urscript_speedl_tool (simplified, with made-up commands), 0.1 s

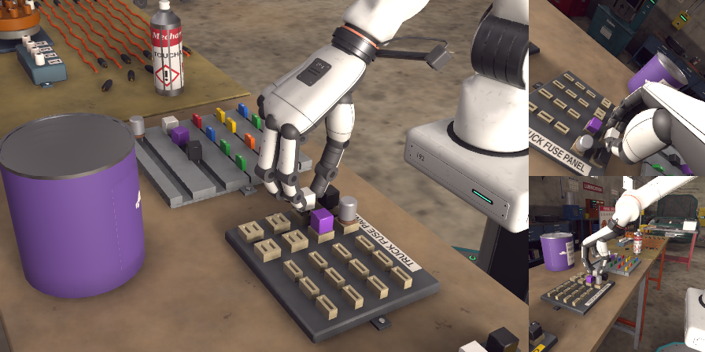R 66 481 758, 0 100 1, -85 0 -53, 17, tips 22 47 176, 34 85 178, 9 86 178, -15 61 80, -32 60 72. Base. Camera 532, 1 52 85, 100 -2 0

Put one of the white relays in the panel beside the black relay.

speedl(in_tool([0.000, 0.000, 0.000, 0.00, 0.00, 0.00]), a=5)
rq_move(252)
set_thumb([0.000, 0.000, 0.000])
set_index([0.000, 0.000, 0.000])
set_middle([0.000, 0.000, 0.000])
set_ring([0.000, 0.000, 0.000])
set_little([0.000, 0.000, 0.000])
set_base([0.000, 0.000, 0.00])
